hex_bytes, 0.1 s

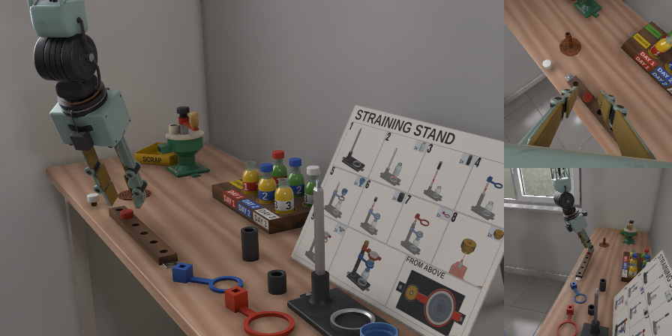R -288 484 1499, 16 90 41, 93 0 -36, 55. Base. Camera 554, -1 28 96, 100 5 0

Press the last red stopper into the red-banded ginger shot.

7DF8008478007F8800EA3800800800
